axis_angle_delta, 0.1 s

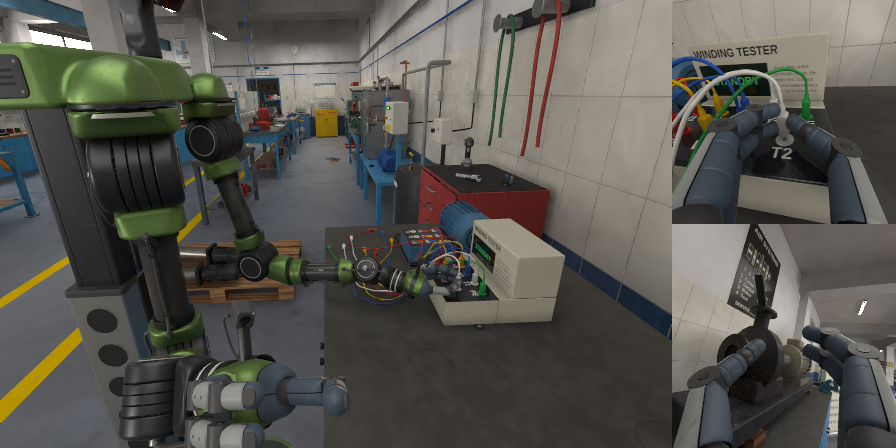R 339 -611 1339, 43 -69 58, -90 -35 26, 40, tips 0 -29 145, 12 28 147, -12 28 146. L 719 35 1045, 99 15 -4, 14 -98 -15, 5, tips 0 10 144, 12 -12 146, -12 -12 146. Base. Camera 364 -784 1531, 4 94 -35, 100 -5 -3

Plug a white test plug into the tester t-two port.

right position: 0.0 0.0 0.0; gripper: 4.1; thumb: 0.0 0.0 0.0; index: 0.0 0.1 0.0; middle: 0.0 0.0 0.0
left position: 0.0 0.0 -0.7; rotation: -0.02 1.00 0.00 0.8; gripper: 0.0; thumb: 0.0 -2.4 -1.4; index: 0.0 2.1 -1.0; middle: 0.0 2.2 -1.1
base: 0.0 0.0 0.0
